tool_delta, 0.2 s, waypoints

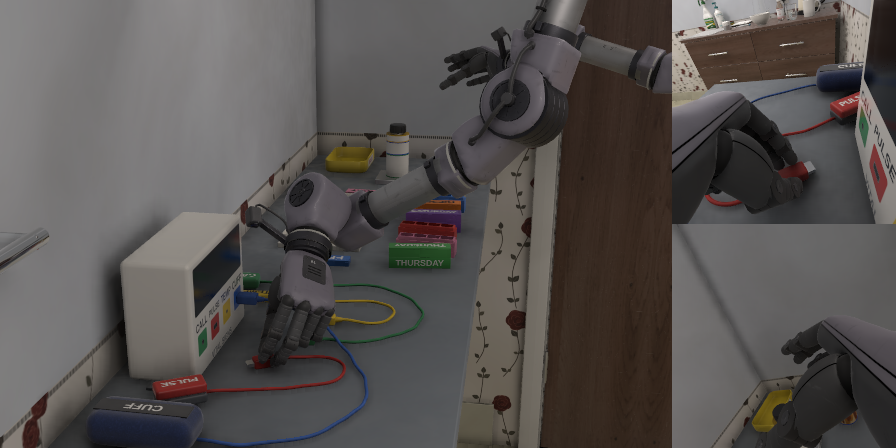R 231 280 1883, -86 42 30, 22 -23 95, 96, tips 15 -12 123, 26 105 124, 5 106 125, -16 106 122, -40 102 103. L -93 520 1080, -40 89 -21, -27 11 96, 14, tips 15 -30 124, 21 -58 126, 5 -61 125, -11 -40 66, -27 -38 59. Base. Camera 541, 0 31 95, 100 1 0

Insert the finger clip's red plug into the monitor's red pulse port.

R500500500 L500500500500500500486t500493499i500502499m500503499r500500499l500500499 B500500500
